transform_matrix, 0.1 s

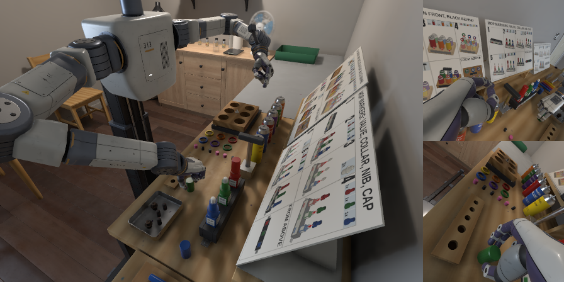R 377 -214 37, 0 0 -100, 13 99 0, 32, tips 15 23 124, 24 70 125, 6 70 125, -10 40 66, -21 39 59. L 455 154 284, -26 -72 -64, -94 34 0, 0, tips 33 -78 95, 28 -110 121, 5 -40 64, -9 -38 59, -22 -37 55. Base. Camera 684 -635 601, -37 71 -60, 89 46 -1
right matrix: -0.992 0.129 0.000 0.377 0.129 0.992 -0.001 -0.214 0.000 -0.001 -1.000 0.037; gripper: 0.032; thumb: 0.015 0.023 0.124; index: 0.024 0.070 0.125; middle: 0.006 0.070 0.125; ring: -0.010 0.040 0.066; little: -0.021 0.039 0.059
left matrix: -0.222 -0.939 -0.261 0.455 -0.603 0.343 -0.721 0.154 0.766 -0.002 -0.642 0.284; gripper: 0.000; thumb: 0.033 -0.078 0.095; index: 0.028 -0.110 0.121; middle: 0.005 -0.040 0.064; ring: -0.009 -0.038 0.059; little: -0.022 -0.037 0.055
base: 0.000 0.000 0.000

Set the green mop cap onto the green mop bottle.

right matrix: -0.992 0.129 0.001 0.377 0.129 0.992 -0.001 -0.214 -0.001 -0.001 -1.000 0.037; gripper: 0.026; thumb: 0.015 0.026 0.124; index: 0.024 0.066 0.125; middle: 0.006 0.065 0.125; little: -0.021 0.040 0.059
left matrix: -0.222 -0.940 -0.261 0.456 -0.603 0.342 -0.721 0.153 0.766 -0.003 -0.642 0.284; index: 0.028 -0.111 0.121; middle: 0.005 -0.041 0.064; ring: -0.010 -0.038 0.058; little: -0.022 -0.037 0.054
